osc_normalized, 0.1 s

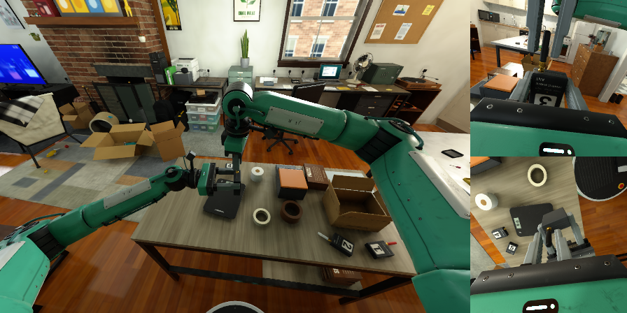R 515 -8 361, 1 -1 -100, -97 24 -2, 22. L 500 -4 305, -1 -100 0, -100 1 0, 54. Base. Head 0 40. Camera 141 1 708, 76 0 -65, 0 -100 0

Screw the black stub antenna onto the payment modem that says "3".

[0.002, 0.003, -0.002, -0.001, 0.006, 0.001, 0.66, 0.000, 0.000, 0.000, 0.000, 0.000, 0.000, 0.19, 0.000, 0.000, 0.000, 0.000, 0.000]
